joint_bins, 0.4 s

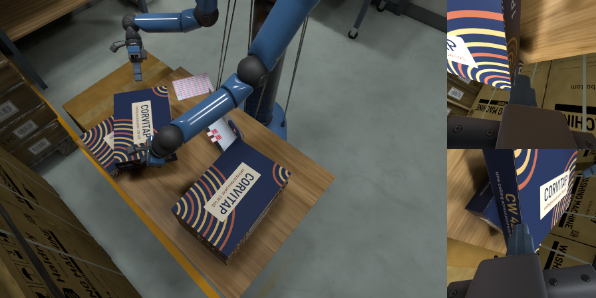R joints 56 -9 97 53 -95 165, 378 -339 812, 59 55 -60, 34 50 80, 0. L joints -15 31 55 28 -66 141, 646 -31 819, 23 -51 -83, 74 64 -19, 0. Torso joints 695. Base. Camera 850 471 1694, -40 -31 -86, -59 80 -1

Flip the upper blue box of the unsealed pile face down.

118 132 101 127 149 114 0 124 133 95 134 154 116 0 128 128 128 128
